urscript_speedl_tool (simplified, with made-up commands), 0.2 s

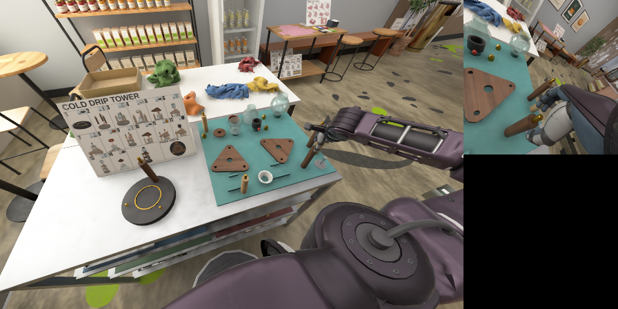R 313 424 382, 0 100 0, 46 0 89, 40, tips 12 13 104, 20 65 105, 6 66 105, -8 34 56, -18 32 50. Base. Head -28 52. Camera 1394, 0 78 62, 100 0 0

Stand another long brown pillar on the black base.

speedl(in_tool([0.000, 0.000, 0.094, 0.00, 0.00, 0.00]), a=5)
rq_move(164)
set_thumb([0.006, 0.047, 0.001])
set_index([-0.005, -0.043, 0.000])
set_middle([0.001, -0.042, -0.001])
set_ring([0.000, 0.000, 0.000])
set_little([0.000, 0.000, 0.000])
set_base([0.000, 0.000, 0.00])
set_head([0.00, 0.00])
